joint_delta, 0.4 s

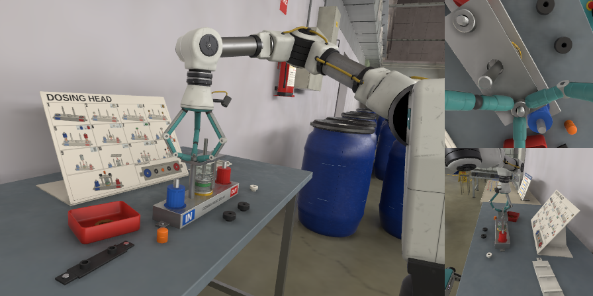R joints 125 24 -112 92 -65 80 119, 524 -4 112, 0 0 -100, -53 85 0, 16, tips 0 -13 166, 14 7 166, -12 8 167. Torso joints 258. Base. Camera 113 584 308, 48 -85 -19, -86 -51 9

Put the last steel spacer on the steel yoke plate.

R500500500500500500500503t500498500i501501500m498501500 B500500500
